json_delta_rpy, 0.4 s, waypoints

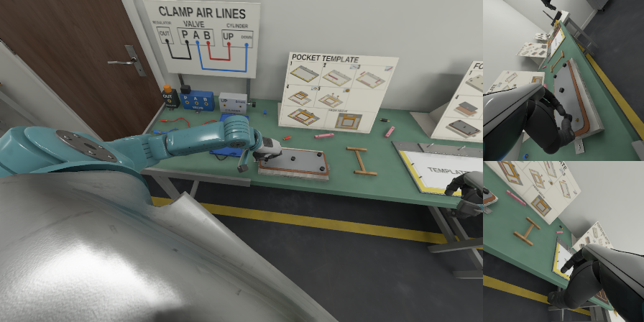R 556 -269 154, 12 -19 -97, 98 18 9, 29, tips 15 16 125, 16 77 126, 6 44 74. L 458 197 52, 21 16 -97, -76 65 -5, 4, tips 18 -33 107, 18 -58 109, 6 -45 62. Base. Head 38 54. Camera 115 45 535, 46 36 -81, 62 -78 0

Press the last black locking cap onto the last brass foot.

{"right": {"position": {"x": 0.1, "y": -0.2, "z": -0.1}, "rotation": {"roll": 0.0, "pitch": 0.0, "yaw": 0.1}, "grip": 0.31, "thumb": {"thumb_x": 0.2, "thumb_y": -0.3, "thumb_z": 0.1}, "index": {"index_x": 0.0, "index_y": 0.2, "index_z": 0.0}, "middle": {"middle_x": 0.0, "middle_y": 0.0, "middle_z": 0.1}}, "left": {"position": {"x": -1.6, "y": -0.1, "z": -7.1}, "rotation": {"roll": -0.1, "pitch": 0.0, "yaw": 0.1}, "grip": 0.02, "thumb": {"thumb_x": 0.3, "thumb_y": -5.1, "thumb_z": -2.9}, "index": {"index_x": 1.3, "index_y": 6.5, "index_z": -3.5}, "middle": {"middle_x": 0.0, "middle_y": 0.0, "middle_z": -0.1}}, "base": {"forward": -0.4, "left": -0.3, "turn_left": 0.0}, "head": {"pan": -0.1, "tilt": -0.1}}
